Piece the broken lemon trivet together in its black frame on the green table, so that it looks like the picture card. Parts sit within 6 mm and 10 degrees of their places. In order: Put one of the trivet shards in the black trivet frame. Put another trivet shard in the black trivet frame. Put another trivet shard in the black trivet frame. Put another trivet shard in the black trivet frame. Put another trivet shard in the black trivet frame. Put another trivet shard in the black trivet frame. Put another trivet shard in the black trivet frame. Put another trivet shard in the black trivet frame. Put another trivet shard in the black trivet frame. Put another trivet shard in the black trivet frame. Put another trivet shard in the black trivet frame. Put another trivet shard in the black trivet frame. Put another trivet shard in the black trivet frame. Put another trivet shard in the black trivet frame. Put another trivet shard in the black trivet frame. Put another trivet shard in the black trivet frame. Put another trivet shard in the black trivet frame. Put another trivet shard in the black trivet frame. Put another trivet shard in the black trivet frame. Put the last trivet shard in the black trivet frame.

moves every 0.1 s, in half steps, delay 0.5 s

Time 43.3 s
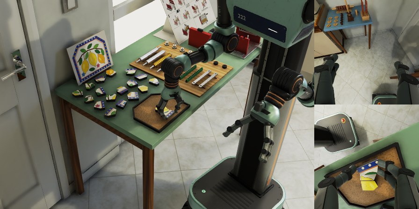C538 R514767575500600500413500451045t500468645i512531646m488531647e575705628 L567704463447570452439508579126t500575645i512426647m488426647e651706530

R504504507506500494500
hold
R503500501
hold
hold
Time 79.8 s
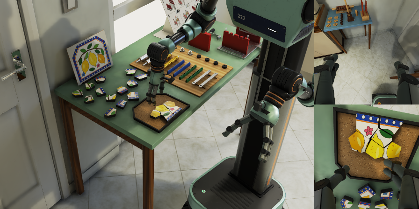C538 R500763600500600500455500411080t500451646i512548647m488548646e552696659 L566704463447570452439508579126t500575645i512426647m488426647e651706530

R473506518
R489504509
hold
hold
R503498501
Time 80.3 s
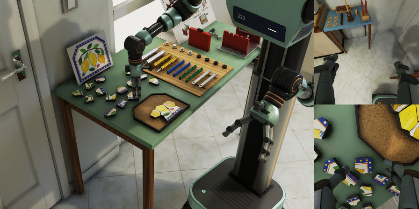C538 R476763614501600500511500401080t500451646i512548647m488548646e532686666 L566704463447570452439508579126t500575645i512426647m488426647e651706530

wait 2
R503510501498500501500t500506500i500495500m500495500
R504524500
R504530500i500495500m500495500
R502528499i500495500m500495500
R502524499t500504500i500495500m500495500
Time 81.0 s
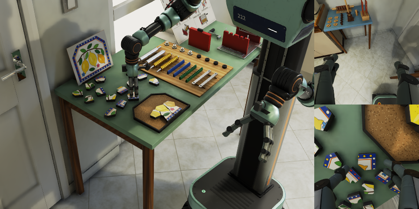C538 R472764616500600501514501401080t500451646i512548647m488548646e530685666 L566704463447570452439508579126t500575645i512426647m488426647e651706530

R502518499t500504500i500495500m500495500
R503508501t500505500i500495500m500495500
R503500501t500505500i500495500m500495500
Rt500505500i500495500m500495500
Rt500505500i500495500m500495500
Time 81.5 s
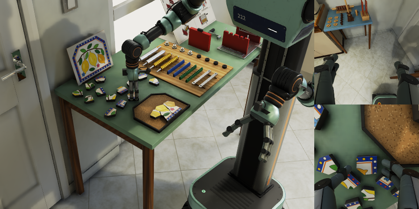C538 R472771616500600500514500401069t500456646i512542647m488543646e532688663 L566704463447570452439508579126t500575645i512426647m488426647e651706530

Rt500505500i500495500m500495500
Rt500505500i500495500m500495500
Rt500501500i500499500m500499500
Rt500505499i500496499m500497499
Rt500510498i500493499m500494499
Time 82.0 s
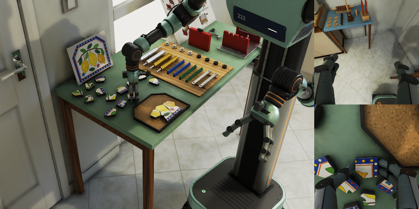C538 R472773616500600500514500401055t500463646i512535647m488536646e533690661 L566704463447570452439508579126t500575645i512426647m488426647e651706531

Rt500512497i500491498m500492498
R503496501m500492499
R503480501t500512497i500490498m500491498
R508464498500498500500
R532454491500494500500t500511498
R562454483499488498500
R587466476500468500500
R607482469500450500500
R618492465500446500500
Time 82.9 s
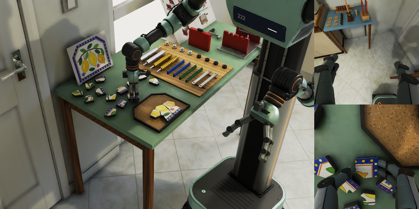C538 R472772616500600500514500401048t500467645i512532647m488532646e532689662 L566704463447570452439508579126t500575645i512426647m488426647e651706530

R621496466500450500500
R616498466500450500500
R613500468500450500500
R599502471500458500500
R579504478502468499500
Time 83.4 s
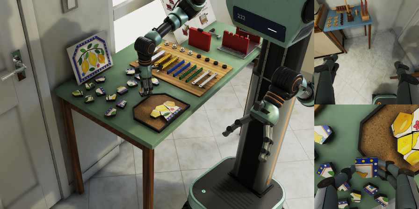C538 R489763611500600500536500407048t500467645i512532647m488532646e540686670 L566704463447570452439508579126t500575645i512426647m488426647e651706531

R557510484501482497500
R534512490499494498500
R516510496
hold
hold
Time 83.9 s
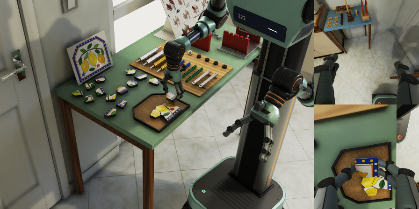C538 R519763602499600500573500432048t500467645i512532646m488532646e570694663 L567704463447570452439508579126t500575645i512426647m488426647e651706531

hold
hold
R500502500501502502500
R500506500
R502510499500502500500
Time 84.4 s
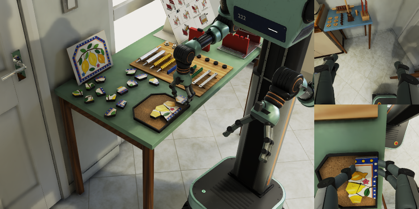C538 R528766600500600500579500439048t500467645i512532646m488532646e583695656 L567704463447570452439508579126t500575645i512426647m488426647e651706530

R501510502
R501510502
R500510500
R499506498
R497502499
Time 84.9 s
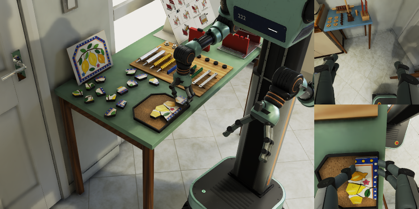C538 R528767600500600500578500438048t500467645i512532646m488532646e583695655 L567704463447570452439508579126t500575645i512426647m488426647e651706530

R497500499
R500500500
R500504500
R501508502
R501508502498500497500
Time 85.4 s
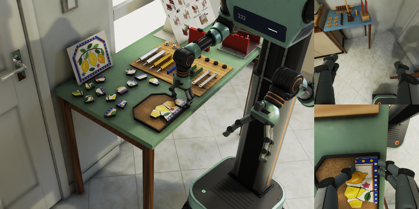C538 R528769600500600500578500437048t500467645i512532646m488532646e583696654 L567704463447570452439508579126t500575645i512426647m488426647e651706530

R503504501496500493500
hold
R501500502
hold
hold
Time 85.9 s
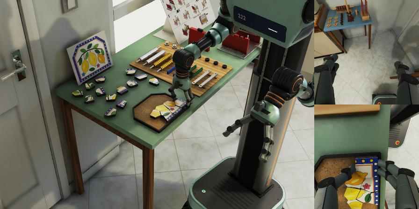C538 R527771599500600500578500437048t500467645i512532646m488532646e583696654 L567704463447570452439508579126t500575645i512426647m488426647e651706530

hold
hold
hold
Rt500509498i500493499m500494499
Rt500503500i500498500m500498500
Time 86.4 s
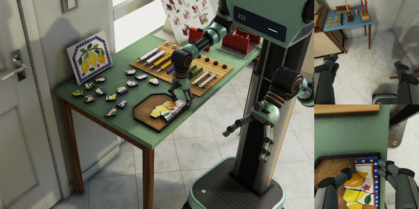C538 R527771599503600498578496437048t500467645i512532646m488532646e580696656 L567704463447570452439508579126t500575645i512426647m488426647e651706530

Rt500499500i500501500m500501500
Rt500498500i500502500m500502500
Rt500497500i500504500m500503500
Rt500497500m500503500
Ri500503500m500502500
hold
Ri500502500
Ri500501500
Rm500501500
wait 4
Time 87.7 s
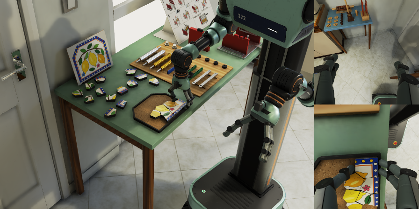C538 R527772600503600498578497437057t500462646i512537646m488536646e580696656 L567704463447570452439508579126t500575645i512426647m488426647e651706530

R500500500498500501500
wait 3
R498482501501500502500t500493500i500507500m500507500
R490464499504500502500
R459460493505496504500
R425468485503490505500i500502500
R394480480501482502500
R377490478500476500500
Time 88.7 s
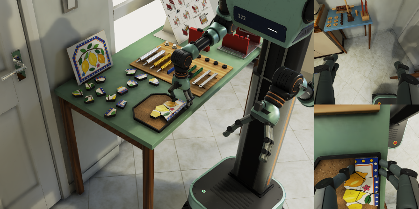C538 R527772599503600498578496437057t500462646i512537646m488536646e580696656 L567704463447570452439508579126t500575645i512426647m488426647e651706530

R370494477500476500500
R373496478500478500500
R374494477500478500500
R376494476500478500500
R376496476499478503500
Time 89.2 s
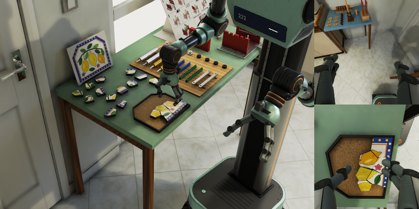C538 R509764596500600500584500445070t500456646i512543646m488543646e566699655 L567704463447570452439508579126t500575645i512426647m488426647e651706530

R380496479499476503500
R392498481499478503500
R408500483501482502500
R439504489501490502500
R462506494
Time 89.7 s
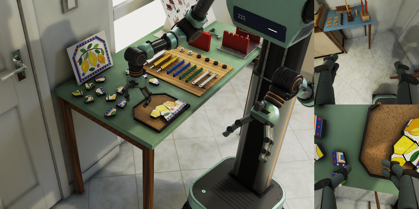C538 R474763589501600500593499464070t500456646i512543646m488543646e536700643 L567704463447570452439508579126t500575645i512426647m488426647e651706530

R485506497
R497500499
hold
hold
hold
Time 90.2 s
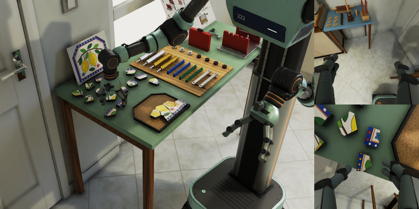C538 R450764585501600500598499479070t500456646i512543646m488543646e518694626 L566704463447570452439508579126t500575645i512426647m488426647e651706531

R501512502t500504500i500496500m500495500
R503524501t500505500i500495500
R503530501i500495500m500495500
R502528499t500505500i500495500m500495500
R503524501t500505500i500495500m500495500
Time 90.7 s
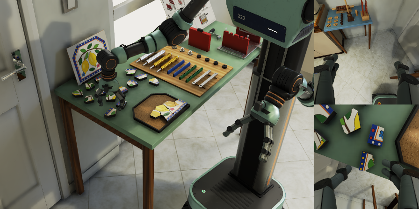C538 R448764585500600500598500479070t500456646i512543646m488543646e517694624 L567704463447570452439508579126t500575645i512426647m488426647e651706531

R503516501t500505500i500495500m500495500
R503508501t500505500i500495500m500495500
Rt500505500i500495500m500495500
Rt500505500i500495500m500495500
Rt500505500i500495500m500496500
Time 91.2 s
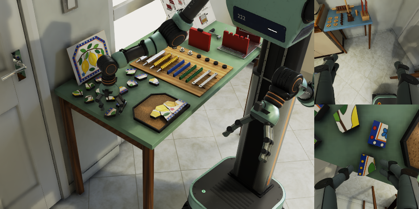C538 R448771585500600500598500479059t500461646i512537646m488537646e516694622 L567704463447570452439508579126t500575645i512426647m488426647e651706531

Rt500505500i500495500m500496500
Rt500506500i500495500m500496500
Rt500506500i500495500m500499500
Rt500500499i500495500m500501500
Rt500503499i500499500m500498500
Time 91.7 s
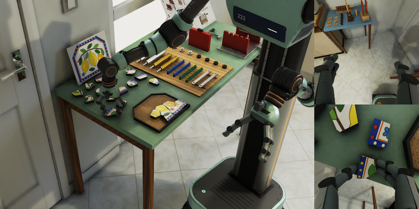C538 R449773585500600500598500479044t500469646i512530647m488530646e516694621 L567704463447570452439508579126t500575645i512426647m488426647e651706531

Rt500507498i500496499m500494499
Rt500513497i500493498m500491499
Rt500513496i500492497m500491498
Ri500491497
Rm500491498
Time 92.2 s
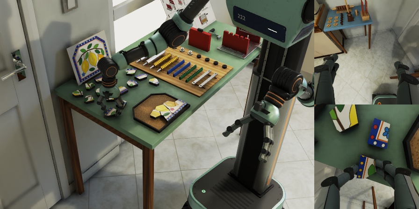C538 R449773585500600500598500479038t500472646i512526647m488529647e517694621 L567704463447570452439508579126t500575645i512426647m488426647e651706531

Ri500491498
R503496501
hold
R501496502
hold
hold
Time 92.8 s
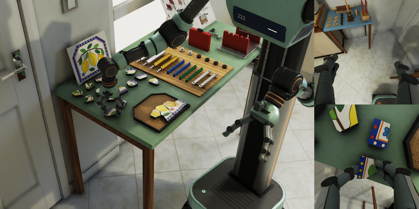C538 R449773585500600500598500479036t500474645i512525646m488528647e517694621 L566704463447570452439508579126t500575645i512426647m488426647e651706531

R505476502
R512456505498502501500
R536452514498512501500
R564456523500528500500
R586472529500556500500
R594486532500582500500
R605496535499592498500
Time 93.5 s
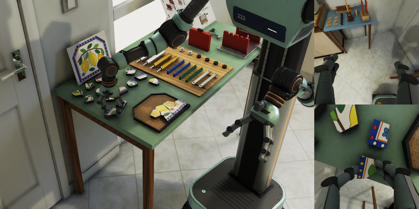C538 R449771585500600500598500479036t500474645i512525646m488528647e517694622 L566704463447570452439508579126t500575645i512426647m488426647e651706531

R612498540499592498500
R620500542499592498500
R620498542499590498500
R620500542499592498500
R611500538499598498500
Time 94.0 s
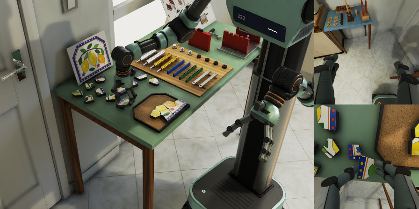C538 R463763590499600500587501451036t500474645i512525646m488528647e529698640 L567704463447570452439508579126t500575645i512426647m488426647e651706531

R597502533499588498500
R577504526499566498500
R560508521499540498500
R543514515500516500500
R527512510500504500500
